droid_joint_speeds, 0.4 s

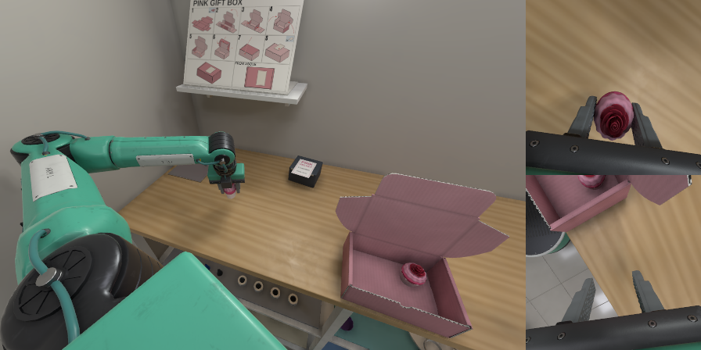R joints 84 57 -75 104 94 -93 -44, 579 -290 163, 2 15 -99, 100 2 2, 51. L joints 101 89 -107 128 -108 84 -96, 441 470 98, 19 18 -96, 69 -73 0, 45. Torso joints 629. Base. Head 39 38. Camera 121 55 572, 60 50 -62, 63 -77 0

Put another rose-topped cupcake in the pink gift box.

[-0.01, 0.00, 0.00, 0.00, -0.01, 0.01, 0.00, 0.54, 0.21, -0.61, -0.22, 0.25, 0.09, 0.03, 0.62, 0.60, 0.006, 0.000, 0.000, 0.000, 0.00, 0.00]
